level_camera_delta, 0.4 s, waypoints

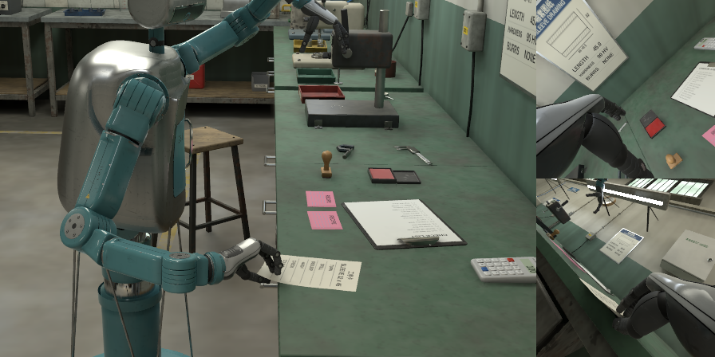R 14 693 1489, 63 67 38, 58 -74 34, 9, tips 15 32 124, 21 55 126, 4 57 125. L 160 324 2185, 0 100 0, -100 0 0, 96, tips 15 12 123, 21 -106 124, 4 -106 125. Camera 705, 0 31 95, 100 -2 0

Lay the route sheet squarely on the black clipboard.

R500494500500500500491t500508500i500492499m500492500 L501500499500500500500
